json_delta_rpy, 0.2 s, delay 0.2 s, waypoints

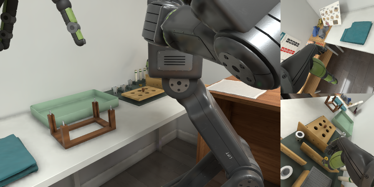R 200 -663 877, -1 1 -100, 41 91 0, 24, tips 15 28 125, 21 66 125, 4 66 125, -12 67 122, -28 69 109. L 201 479 1176, -1 0 -100, -94 -34 1, 96, tips 15 12 123, 21 -106 124, 4 -106 125, -13 -107 122, -28 -104 102. Base. Camera -26 768 1192, 22 -92 -31, -97 -22 -3

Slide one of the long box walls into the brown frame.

{"right": {"position": {"x": 1.6, "y": 1.0, "z": -5.8}, "rotation": {"roll": 0.2, "pitch": 0.0, "yaw": -0.4}, "grip": 0.24, "thumb": {"thumb_x": 0.1, "thumb_y": -0.3, "thumb_z": 0.1}, "index": {"index_x": 0.0, "index_y": 0.2, "index_z": 0.0}, "middle": {"middle_x": 0.0, "middle_y": 0.1, "middle_z": -0.7}, "little": {"little_x": 0.1, "little_y": 0.5, "little_z": -0.1}}, "left": {"position": {"x": 0.6, "y": 0.2, "z": -0.1}}, "base": {"forward": 0.0, "left": 0.2, "turn_left": 0.0}}
